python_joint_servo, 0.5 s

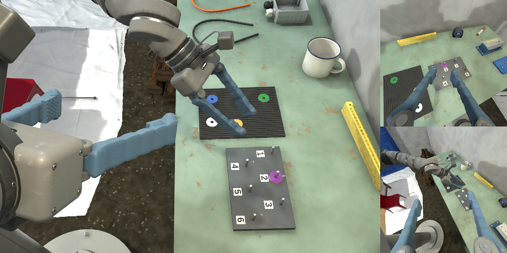R joints 65 60 -9 141 -115 112 -8, 379 -193 414, 55 55 -62, 72 -69 3, 124. L joints 88 20 -94 94 -126 50 15, 624 -116 162, 42 -59 -69, -82 -58 0, 38. Camera 372 -427 692, 24 53 -82, 89 -45 -3
right.servo_j([1.128, 1.050, -0.157, 2.464, -2.012, 1.959, -0.132])
right.gripper.move(0.124)
left.servo_j([1.532, 0.357, -1.636, 1.634, -2.194, 0.865, 0.265])
left.gripper.move(0.038)

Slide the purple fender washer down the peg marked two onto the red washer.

right.servo_j([1.131, 1.051, -0.160, 2.464, -2.013, 1.961, -0.132])
left.servo_j([1.542, 0.403, -1.634, 1.690, -2.186, 0.877, 0.262])
